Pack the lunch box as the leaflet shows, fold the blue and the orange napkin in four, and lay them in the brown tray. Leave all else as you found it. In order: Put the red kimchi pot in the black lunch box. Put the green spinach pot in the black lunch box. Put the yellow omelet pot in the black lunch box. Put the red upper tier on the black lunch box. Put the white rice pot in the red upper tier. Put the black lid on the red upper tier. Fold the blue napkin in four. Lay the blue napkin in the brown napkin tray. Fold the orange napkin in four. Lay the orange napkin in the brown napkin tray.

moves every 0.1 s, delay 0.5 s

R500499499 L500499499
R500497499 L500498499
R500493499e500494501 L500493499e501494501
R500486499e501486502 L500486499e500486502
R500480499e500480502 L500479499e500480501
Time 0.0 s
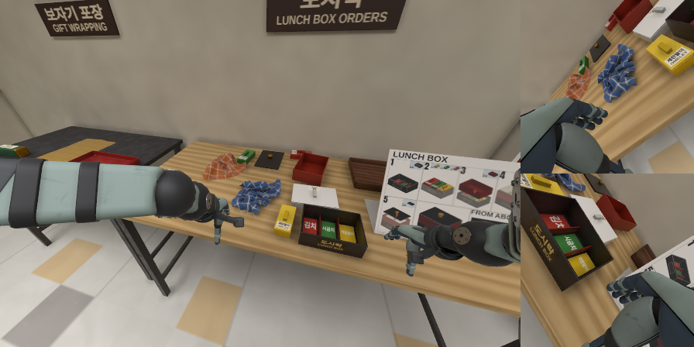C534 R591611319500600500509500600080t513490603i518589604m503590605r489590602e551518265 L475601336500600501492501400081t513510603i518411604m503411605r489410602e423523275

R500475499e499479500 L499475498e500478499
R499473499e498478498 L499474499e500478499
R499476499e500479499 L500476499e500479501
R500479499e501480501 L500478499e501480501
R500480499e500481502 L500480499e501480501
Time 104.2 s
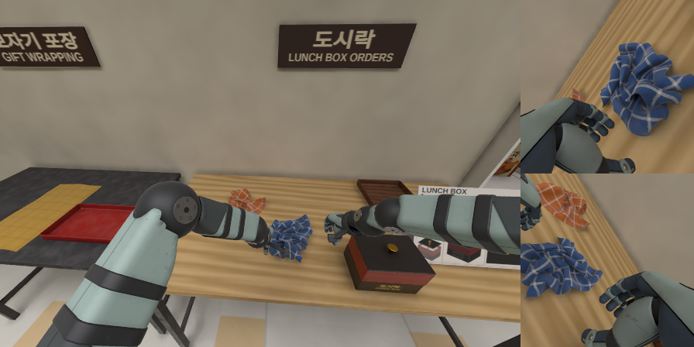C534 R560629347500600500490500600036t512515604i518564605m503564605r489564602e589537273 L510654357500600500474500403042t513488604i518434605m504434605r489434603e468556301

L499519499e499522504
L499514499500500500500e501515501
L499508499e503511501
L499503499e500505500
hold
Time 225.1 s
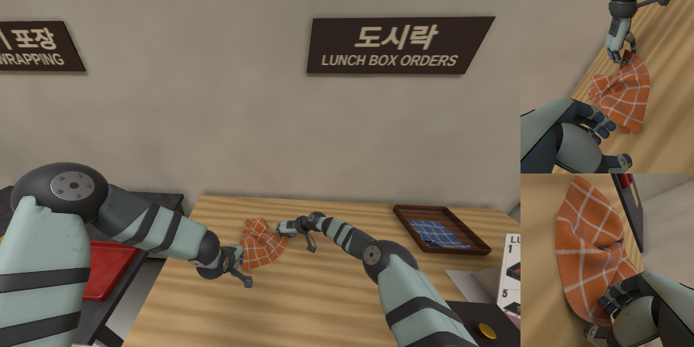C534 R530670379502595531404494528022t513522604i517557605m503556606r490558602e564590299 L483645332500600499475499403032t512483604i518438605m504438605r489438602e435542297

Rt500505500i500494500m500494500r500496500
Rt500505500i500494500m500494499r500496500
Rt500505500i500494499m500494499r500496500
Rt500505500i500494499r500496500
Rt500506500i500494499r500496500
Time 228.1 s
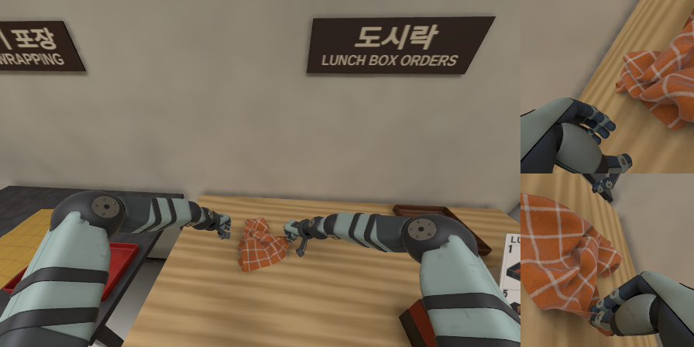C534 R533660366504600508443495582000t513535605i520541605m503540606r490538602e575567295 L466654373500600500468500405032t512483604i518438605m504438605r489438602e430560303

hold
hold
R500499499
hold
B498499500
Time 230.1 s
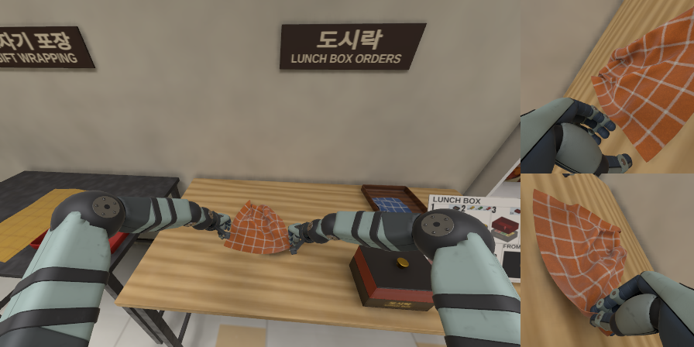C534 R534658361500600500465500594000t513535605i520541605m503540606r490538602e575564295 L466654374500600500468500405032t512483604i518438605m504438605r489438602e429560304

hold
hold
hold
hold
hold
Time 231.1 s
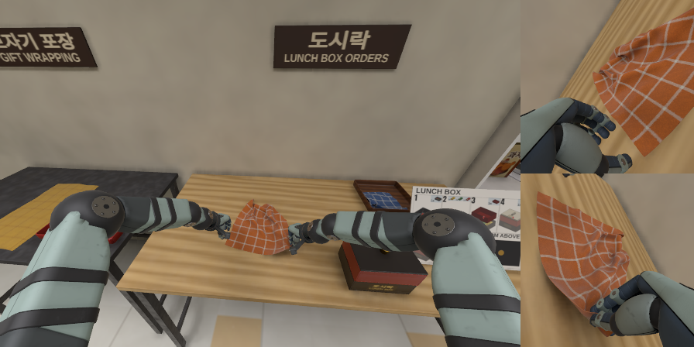C534 R534658361500600500465500594000t513535605i520541605m503540606r490538602e576564295 L466654373500600500468500405032t512483604i518438605m504438605r489438602e429560304

L508519507
L510528509500502500500
L509531508
L505528504
L502521500
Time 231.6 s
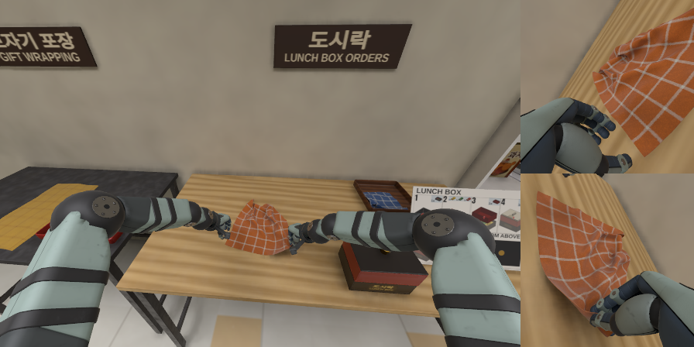C534 R534658361500600500465500594000t513535605i520541605m503540606r490538602e576564295 L467655374500600500468500405032t512483604i518438605m504438605r489438602e430561304

L500513498
L500508498
L500505498
hold
hold
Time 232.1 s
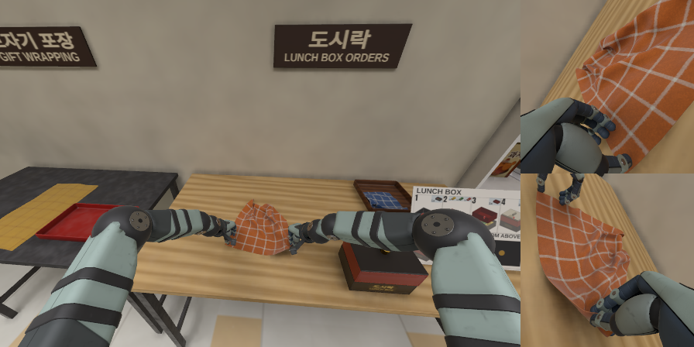C534 R534658361500600500465500594000t513535605i520541605m503540606r490538602e576564294 L471670377500600500466500406032t512483604i518438605m504438605r489438602e436574307

hold
Lm499500501
Lr500501500
Lt500496500i500503500m500503500r500505500
Lt501495500i500504500m500505500r500506500
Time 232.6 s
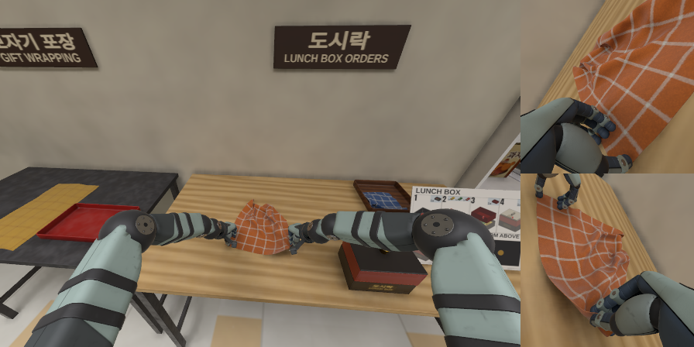C534 R534658361500600500465500594000t513535605i520541605m503540606r490538602e576564295 L471671378500600501466501406032t512484604i517439605m504438605r489438602e437576308

Li500505500r500506500
Lt501495500i500505500m500504500r500506500
Lt500495500i500505500m500504500r500506500
Lt500495500i500505500m500504500r500506500
Lt500494500i500505500m500504500r500506500
L499505498t501494500i500505500m500504500r500506500
Lt501493500i500505500m500504500r500506499
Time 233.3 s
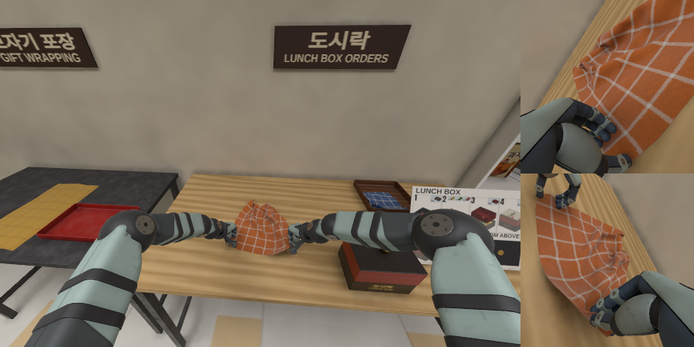C534 R534658361500600500465500594000t513535605i520541605m503540606r490538602e576564295 L471671378500600501466501406026t512482605i517443605m503444605r489445603e437576309

Lt501499500i500505500m500505500r500506499
Li500505500m500505500r500506500
Li500506500m500505500r500505500
Li500506499m500505500r500504500
Li500506498m500505500
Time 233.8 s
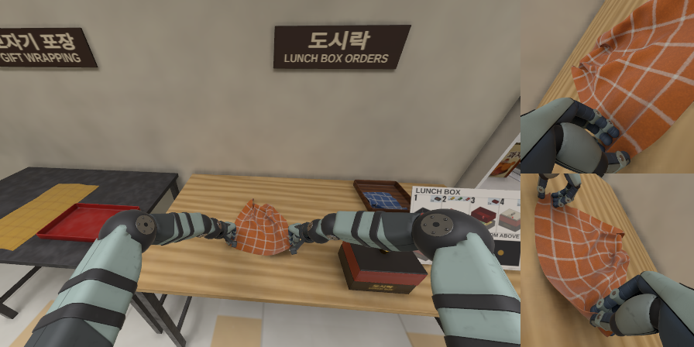C534 R534658361500600500465500594000t513535605i520541605m503540606r490538602e576564295 L471671378500600500466500406016t512478605i517450605m503450605r489454602e437576309

Li500505498m500505500
Lm500505500
Li500501500
hold
hold
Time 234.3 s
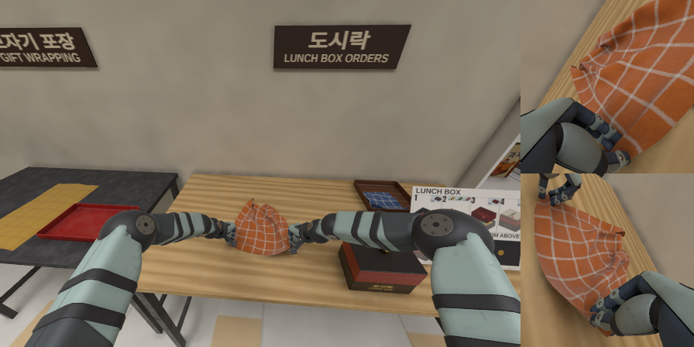C534 R534658361500600500465500594000t513535605i520541605m503540606r490538602e576564295 L471671378500600500466500406008t512479605i517459605m503457605r489461602e437576308

Lt500492499i500499501m500501500
Lt501487497i500502499m500502499
Lt502481495i499505498m501504498
R500497500 L499502498t502483495i499507497
R500493499 L499498497
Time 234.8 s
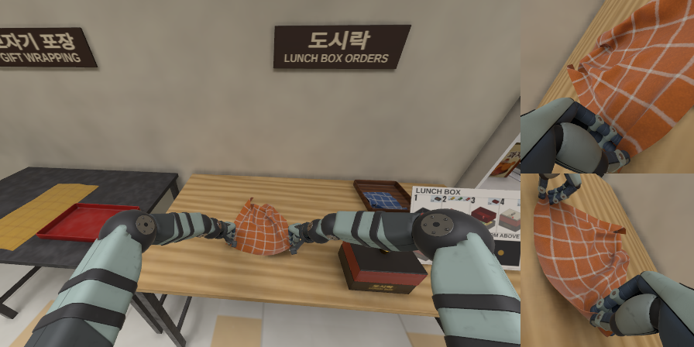C534 R534658361500600500465500594000t513535605i520541605m503540606r490538602e576564295 L471671378500600500466500406004t512479605i518461604m503462605r489462602e437576308

R500487497 L499489496
R500482494500501500500 L499479493
R500479489500502500500 L499469488
R500477485500502500500 L499464483
R501477483500502500500 L499461480
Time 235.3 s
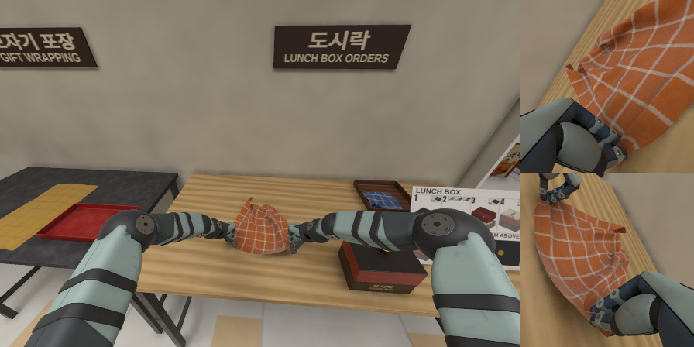C534 R534657361500600500465500594000t513535605i520541605m503540606r490538602e576563294 L471671377500600500466500406000t512474604i517462604m504462605r489462602e437575308

R501477483500503500500 L498461479e485470487
R501477483500503500500 L498460479e485470484
R501477482500503500500 L498460479
R501476481500503500500 L498460478
R501474479499503500500 L498461476
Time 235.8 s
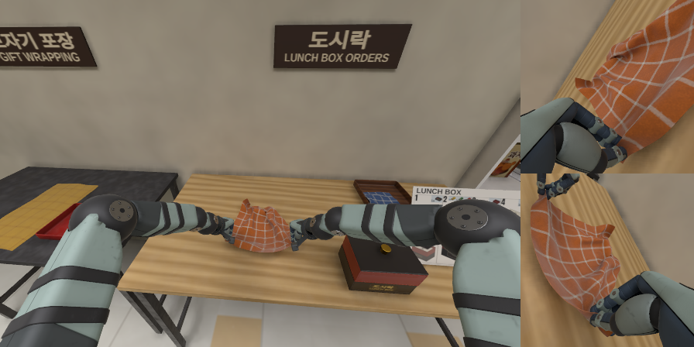C534 R535646356500600500468500595000t513535605i520541605m503540606r490538602e579553290 L470655371500600501466501406000t512473604i517462604m505462606r489462602e432559304

R501472477499503500500 L497462472
R501469474500504500500 L497463469
R502467472500504500500 L497464467
R502466471500503500500e508480477 L497465465
R501466471500503500500e508481475 L497465465
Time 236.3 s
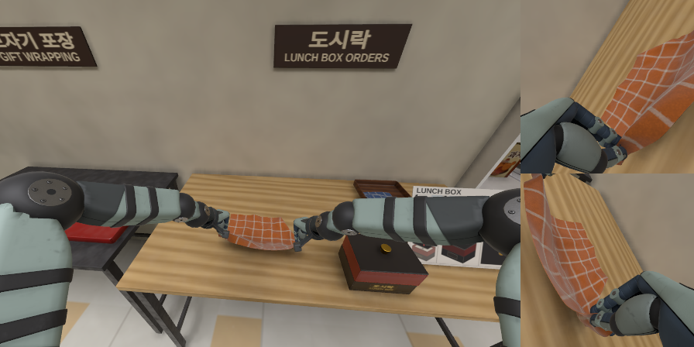C534 R535633346500600500473500596000t513535605i520541605m503540606r490538602e582543282 L469634359500600501466501406000t512473604i517462604m505462606r489462602e424542293

R502466471499503500500 L497464466
R502466471499503499500 L497464466
R501466471500503499500 L497464465e485489465
R501467471500503500500 L497465465e478499470
R501467471499503500500e510493475 L497466466e474507476
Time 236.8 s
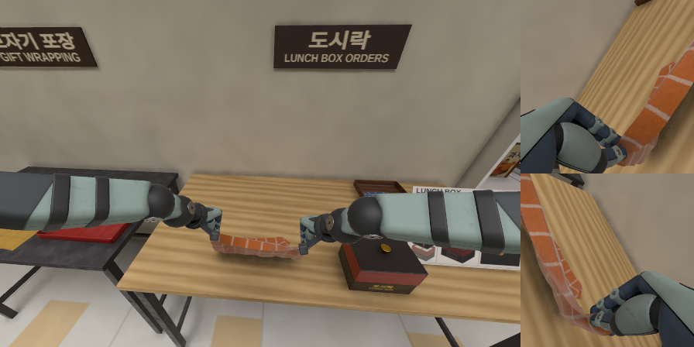C534 R535615332500600501479499598000t513535605i520541605m503540606r490538602e586531269 L467615342500600501466501406000t512473604i517462604m505462606r489462602e416528277

R501472475499503500500e512499484 L497471472e477509483
R501478482e510502491 L498478479e484508489
R502487490500501500500e506502496 L499486487e491505494
R502495496e502501499 Le497502498
Re499500500
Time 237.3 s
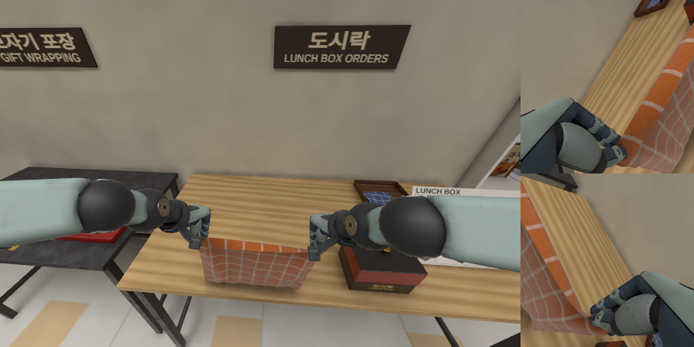C534 R536597317500600500485500599000t513535605i520541605m503540606r490538602e590523253 L465596324500600501467501406000t512473604i517462604m505462606r489462602e405525259

R500500499
hold
hold
hold
hold
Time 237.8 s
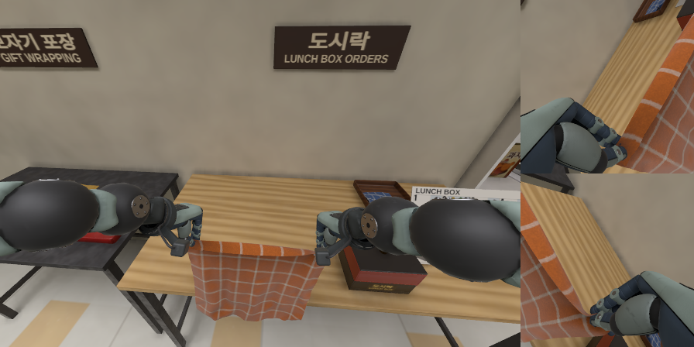C534 R536591312500600500487500599000t513535605i520542605m503540606r490538602e593523250 L464590318500600500467500406000t512473604i517461604m505462606r489462602e401527256

hold
hold
hold
R501509498e502506510 L500509498e496506508
R501521498e504512519 L500520498e493513516
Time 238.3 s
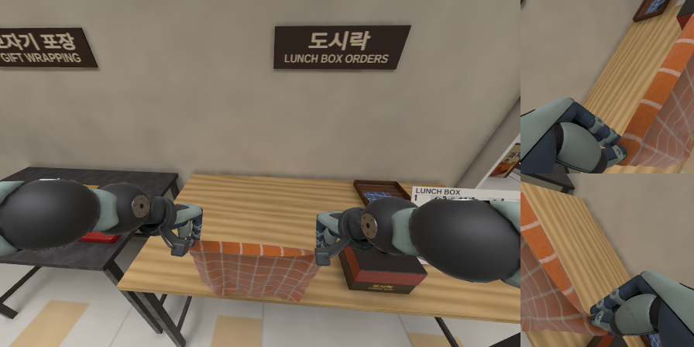C534 R536591312500600500487500599000t513535605i520542605m503540606r490538602e592523250 L464590318500600500467500406000t512473604i517461604m505462606r489462602e401527256

R501533499e502513523 L500533499e490521525
R501542499500501500500e498512524 L499542499e490527530
R500546497e494513527 L499546498e494525528
R500548496e490512528 L499547496
R501548497 L499547496
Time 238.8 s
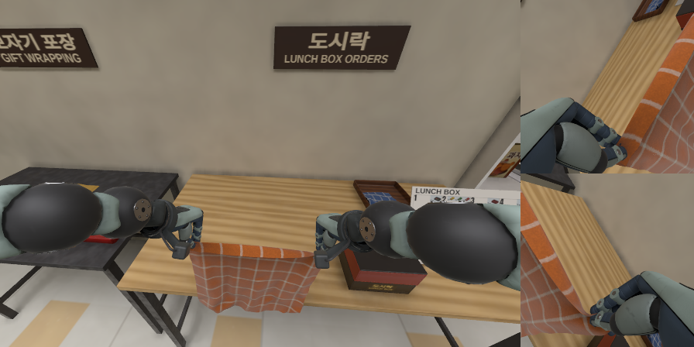C534 R536595312500600500487500599000t513535605i520542605m503540606r490538602e594526254 L464594318500600500466500406000t512473604i517461604m505462606r489462602e399530259

R502547498 L500546498e504516523
R502543505 L500543506501500499500e504519523
R503537515502500500500 L501537515502500499500e502523522
R503530527505500500500 L501530526504500499500
R504524536506500501500 L501524535505500498500
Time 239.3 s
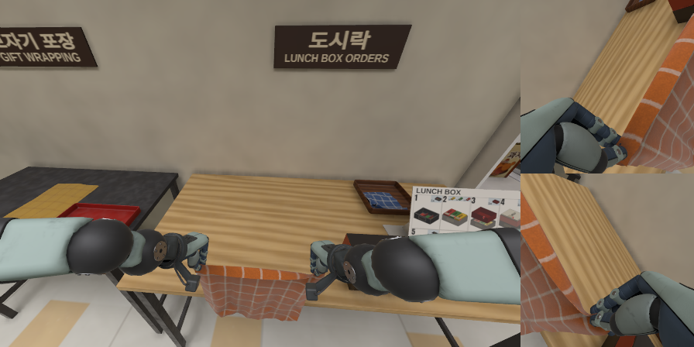C534 R536620311500600500488500599000t513535605i520542605m503540606r490538602e590532268 L464619317500600500466500406000t513473604i517461604m505462606r489462602e398541273

R504520541507500501500 L502520541506500498500
R505518543507500501500 L503518543507500498500
R505517543507500501500 L503518543507500498500
R505517544508500501500 L502517544508500498500
R504515544509500501500 L502514545509500497500
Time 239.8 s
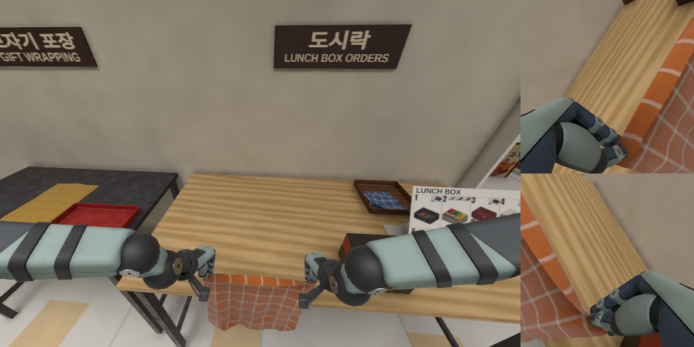C534 R537638321499600505487495599000t513535605i520542605m503540606r490538602e590546280 L465637327502600504466505406000t513473604i517461604m505462606r489462602e400552284

R504511545510500501500 L502512545509500497500
R505508546511500501500 L502509546510500497500e509524513
R505507547512500502500 L502507546512501496500e511524513
R504507547512500502500 L502507546512500496500e516521514
R505507546512500502500 L502507547512500496500e519525515
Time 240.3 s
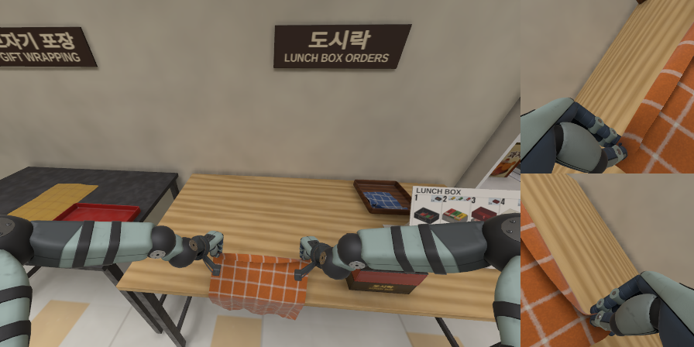C534 R539648345498598517488482598000t513535605i520542605m503540606r490538602e590559286 L467647351506598517467518407000t513473604i517461604m505462606r489462602e404563292

R505506546513500502500 L503506547512500496500
R505506546513500501500 L503506547512500496500
R504506546512500501500 L503506546512500496500
R504505544511500501500 L502505543511500497500
R503504535510500501500 L502503535509501497500
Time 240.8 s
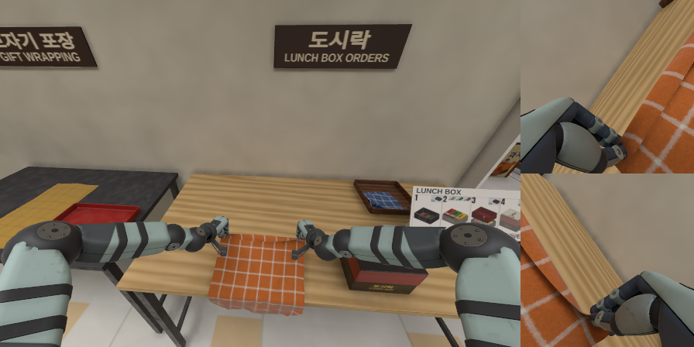C534 R541653371496593536489464592000t513535605i520541605m503540606r490538602e585571292 L469652377513593534469537412000t513473604i517461604m505462606r489462602e411575299

R503501525508500501500 L502501525507501498500
R502499512 L501499513505500499500
R501497503
hold
hold
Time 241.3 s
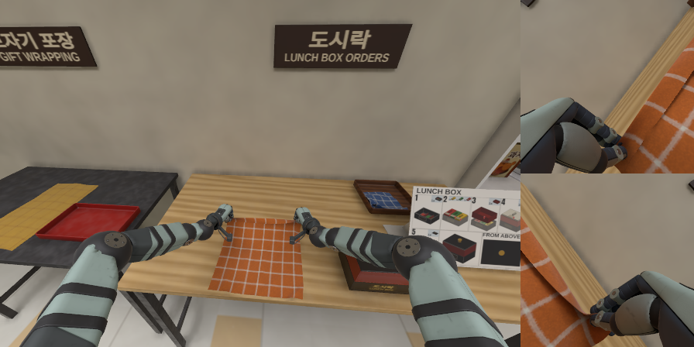C534 R543657394494584553490446584000t513535605i520541605m504540606r490538602e574586297 L471656400519585550472553420000t513473604i517461604m505462605r489462602e425590305

hold
hold
hold
hold
hold
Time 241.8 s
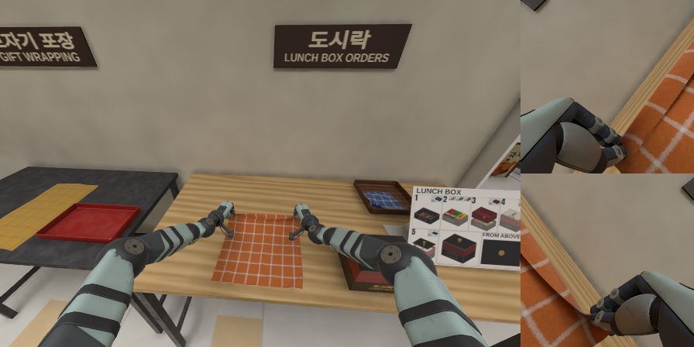C534 R544657398494582556490443582000t513535605i520541605m504540606r490538602e572590297 L471656404520582554472557423000t513473604i517461604m505462605r489462602e428594305

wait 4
R500497490497500500500e507496499 L499496491497499501500
R499494481493500500500 L498493482493499502500
R498490471488501499500 L498490471489498504500
R497489463485501498500 L497489464485498505500e480468495
R496488459483501498500 L496487461483498505500
R496489459482502498500 L496487460483497505500
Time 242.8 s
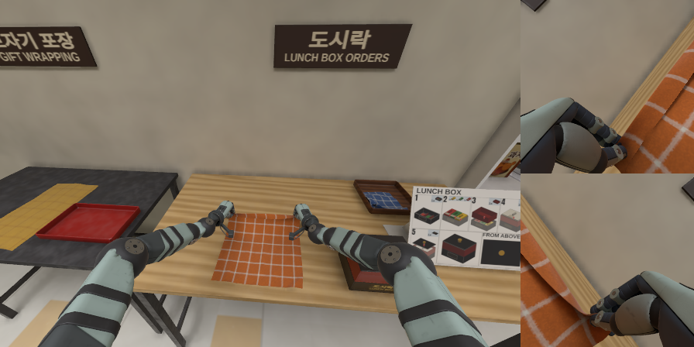C534 R544658397494583556490444582000t513535605i520541605m504540606r490538602e573589297 L471656403519583553472556422000t513473604i517461604m505462605r489462602e427592305

R497492459482502497500 L496490460483497505500
R496495459483501498500e504482495 L496494461483498505500
R497502460483501498500e503489496 L496501461484498505500
R497509461484501498500 L497508461485499505500
R496515462485500498500 L497513461485500504500
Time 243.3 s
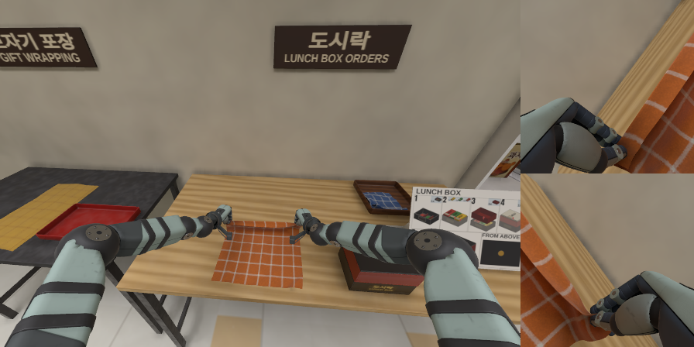C534 R542653380496594534491466593000t513535605i520542605m504540606r490538602e581572294 L469652386511594532472534410000t513472604i517461604m505462605r489462602e417575302

R496518462486500498500 L496517462486500503500
R497518463488500499500 L496518464488500503500
R497518467491500499500 L497518466491500503500
R498518471494500499500 L497517470494500502500
R498517476497500500500 L497517476e494511499
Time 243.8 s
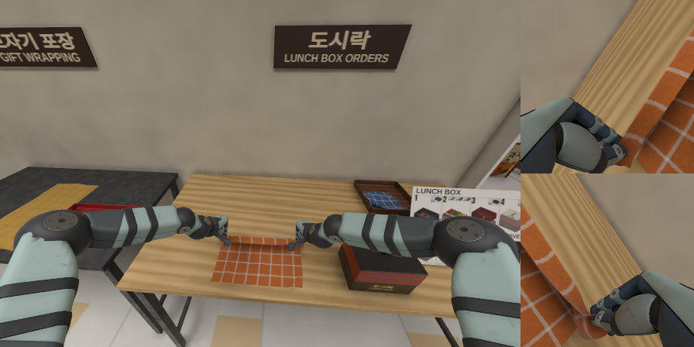C534 R539654358499600505492495600000t513535605i520542606m503540606r490538602e583565292 L466653365501600505473505404000t513472604i517461604m505462606r489462602e414566300

R499516481 L498516482
R499516486502500500500 L499515486502500499500
R500515492505500500500 L499514492504500499500
R501514496506500500500 L499514496506500499500
R501511499505500501500 L500511499506500499500
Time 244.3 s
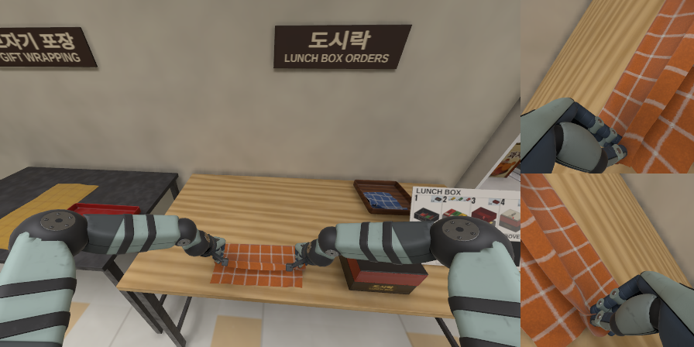C534 R537664340501599488492512599000t513535605i520542606m503540606r490538602e582567293 L464662347496599488474487404000t513472604i517461604m505462606r489462602e412568299

R501509499504500501500e503513501 L500508500504500499500
hold
L500503500
hold
hold
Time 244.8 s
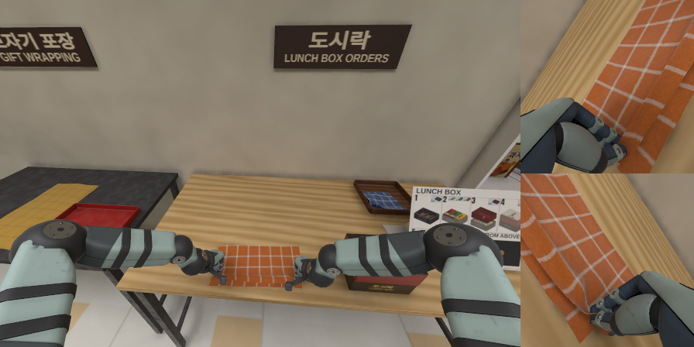C534 R537672335500600494492506599000t513535605i520542606m503540607r490538602e583572293 L463671342498600494474493404000t513472604i517461604m505462606r489462602e410574299

R498504499 L497500500
R495502499 L494499500
R493504499 L493501501
R493506499 L493503501
R495506498 L494503500
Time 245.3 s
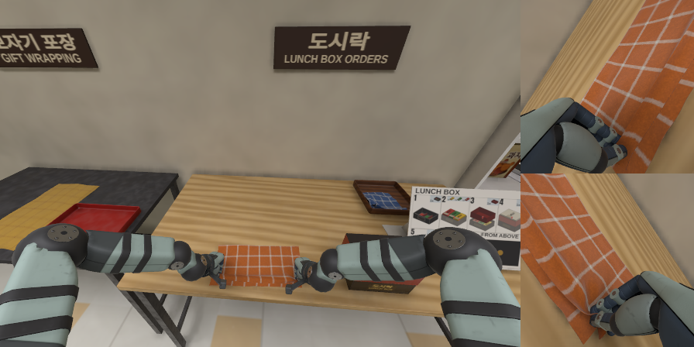C534 R537672336500600497492503600000t513534605i520541605m504539606r490538602e584574294 L463672343498600496474496404000t513472604i517461604m504463605r489462602e410575300

hold
hold
hold
R500506498t501514494i497493497m500497498r500502501 L499503499t500488496i500504498m499501499r500498501
R500507497t500500498i498504500m499509500r499510501 Lt500499499i500492501m499489501r499488502
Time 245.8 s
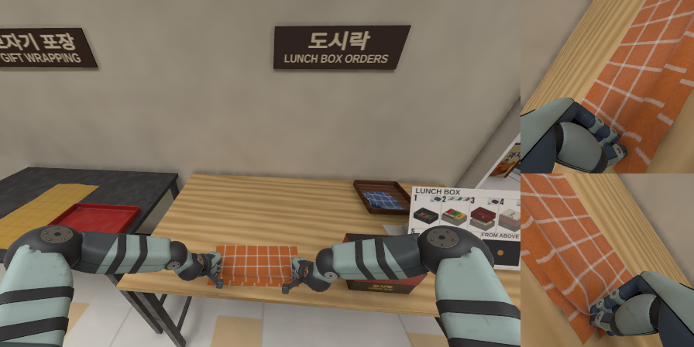C534 R534672337500600497492503600000t513535605i520541605m504539606r490538602e581574295 L461672344499600496474496404000t514472604i517461604m504463605r489462602e408575299

R500506496t500484499i499518501m500521500r499525502 L498503498t499511500i500478502m499477501r499477501
R500506496t500479499i499523500m500524501r500523501 L498502497t499515500i500477501m500474502r500476500
R501505496t500479500i499523500m501520500r501514499 L498503496500500500500t499515501i500476500m500480500
R501505497t500489500i498523499m501519500r501507498 Lt500508500i500477497m500483499r501492499
R501505498i498519499m501516500r500504499 L501504498t500503500i500481497m500486499r501497499
R501505497i499515499m501512500 L501503498i500485498m500489500
R501505497i499510500m500509501r500502500 L501502497
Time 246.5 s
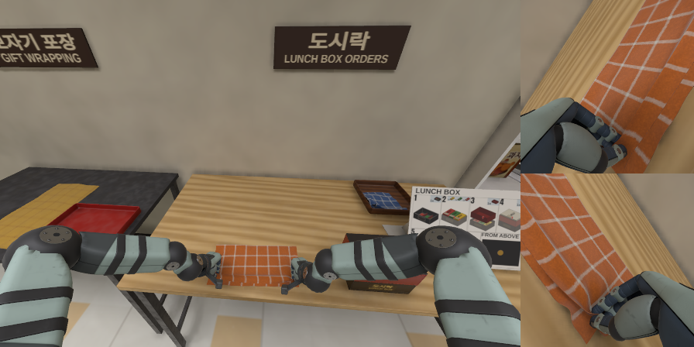C534 R534673336499600497492503600008t513528604i518547605m503549604r488554604e582574295 L461671343499600496473496404011t513476604i517455606m503450605r488446604e407575298

R500504497t500501500i500505501m500506502 L500502497i500497501
R500504497i500502501m500504502 L500502497i500504502m500496502
R500505497i500500501m500502502 L501502497i500508503m500498503
R500504496i500498501m500500503 L501502497i500510502m500500503
R500503495i501496502m500499503 L501501496i500510501m500501502
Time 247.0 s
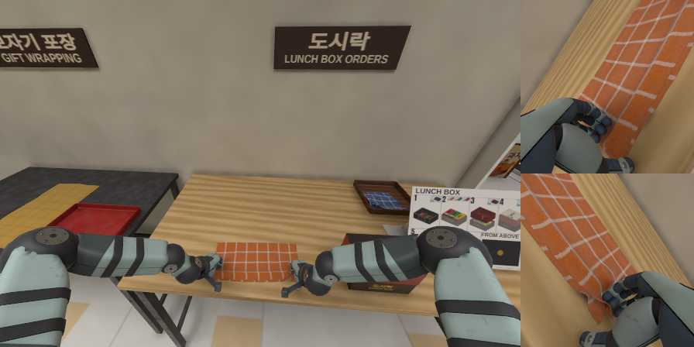C534 R534673334500600498492502600046t513512604i517572603m504570603r489565603e582574295 L460672341499600497474497404046t513487604i517426603m503431603r489434602e407575298

R500497496i501494501m500497502 L500495496i500509500m501502502
R500490496i501494501m500495502 L500488496i500507500m501503501
R499479497499499500500i500495500m500494501 L502478498i500501500m500504500
R498471499500498500500m500496499 L502471498500499499500i500498500m500503499e497485495
R492474501500493501500 L504473497501495499500i500497500m500503499e500487497
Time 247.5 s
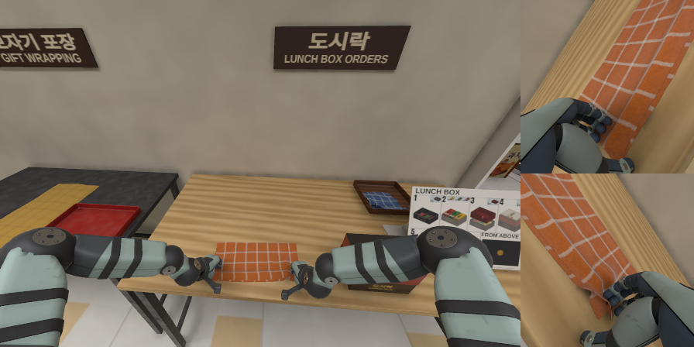C534 R534673333500600498492502600047t513513604i517574605m504573605r489566602e582574295 L460671340499600498474497404045t513487604i517430605m503429605r490434602e406574297

R483480505499487501500 L506479496501490499500i500498500e508489503
R475486509499481501500 L509486495501485499500e518490510
R470490512499476502500 L511492494501481499500e526493515
R466493512499473503500 L512493493501479498500
R466493511500472503500 L512493492502479498500
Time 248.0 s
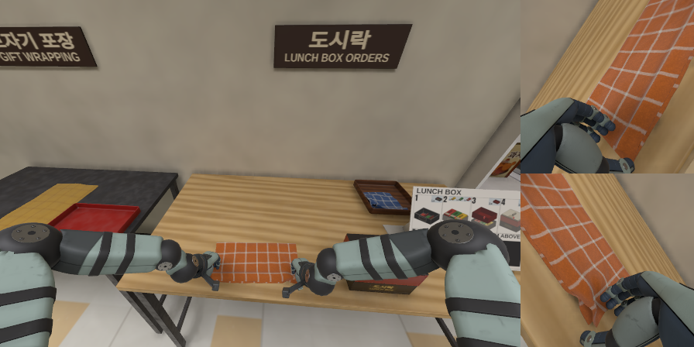C534 R533663332500600497489503599040t513513604i518566606m504566606r489566602e583566292 L460661338500600497475497403040t513487604i517436605m504433606r490434602e404567294

R466493511500473503500 L512493491502479498500
R465493511500473503500e480509509 L512493491501478498500
R465493511500473503500e477510509 L512494491501478498500e547489511
R466493512499473502500e472510509 L512494492502478498500e551484506
R466493512499473502500 L512493492502479498500e549483501
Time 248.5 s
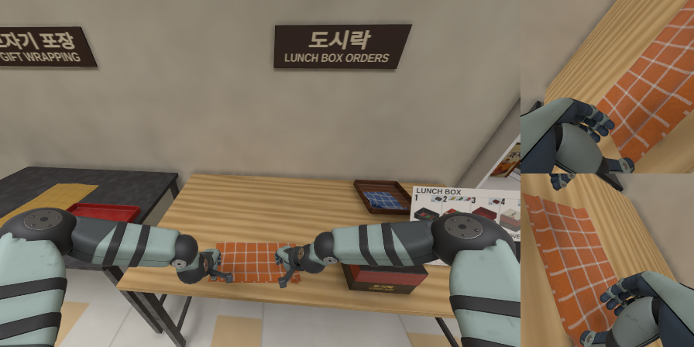C534 R517657337498600494450504587040t513513604i517566606m504566605r489566602e579564293 L465655335504600499507499400040t513487604i517435605m504434605r490434602e418563300

R468494510500475502500 L511494492501480498500e544484497
R474494507500480502500 L508495493501484498500e537485494
R481496504500486502500 L506496495501488499500e527489494
R490497502500492501500 Le515495497
L502499498500498500500
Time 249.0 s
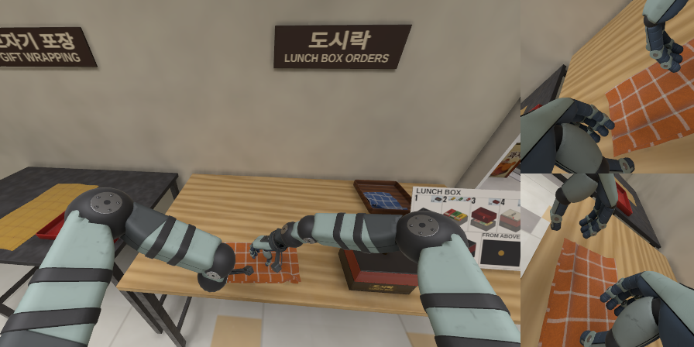C534 R499654345497600492414502551040t513513604i517566606m504566605r489566602e565569298 L472652331507600504545500411040t513487604i517435605m504435605r490434602e442556304

hold
hold
hold
hold
B501498502
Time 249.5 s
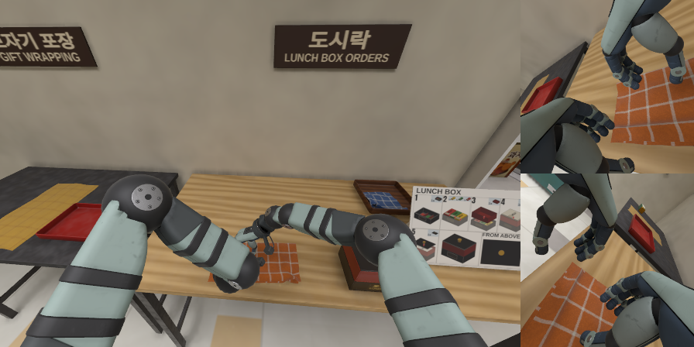C534 R488652348497600491403500525040t513513604i517566606m504566605r489566602e555572300 L475651329508599507563500422040t513487604i517435605m504435605r490434602e455551302

B503491508
B506480517
B509469527
B512460535
B514453541
B517446547
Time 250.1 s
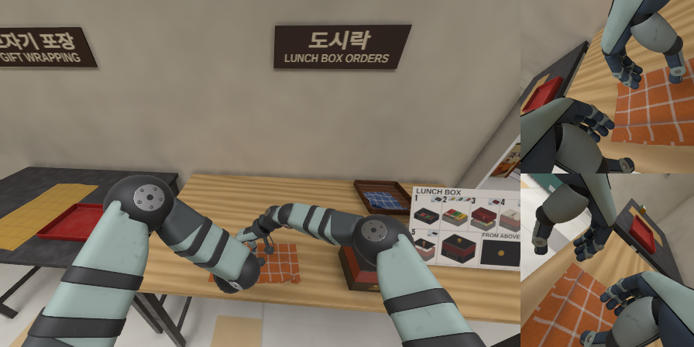C534 R489652348497600491403500525040t513513604i517566606m504566605r489566602e556572300 L475651329508599507563500423040t513487604i517435605m504435605r490434602e456551302

B519442552
B521438556
B521437557
B521437556
B520439554
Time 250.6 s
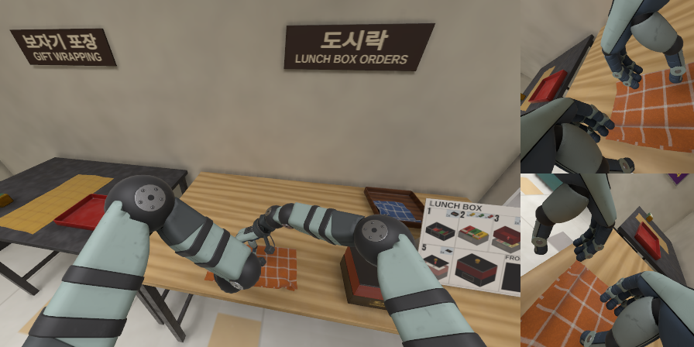C534 R489652349497600491403500525040t513513604i517566606m504566605r489566602e557572302 L475651329508599507563500423040t513487604i517435605m504435605r490434602e457551302

B519442552
B517447547
B515454540
B512463533
B508472525
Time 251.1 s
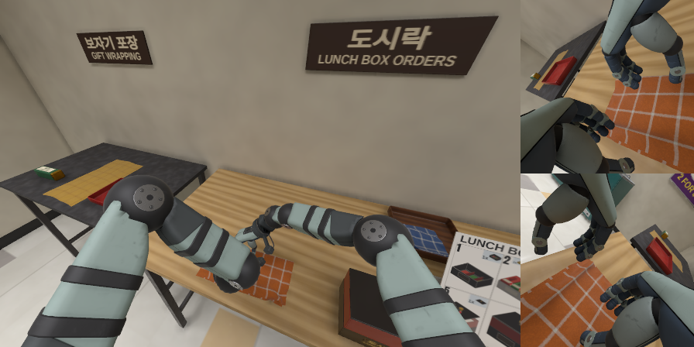C534 R488652348497600491403500525040t513513604i517566606m504566605r489566602e556572302 L475651329508599507563500423040t513487604i517435605m504435605r490434602e456551302

B505482516
B502492507
hold
hold
hold
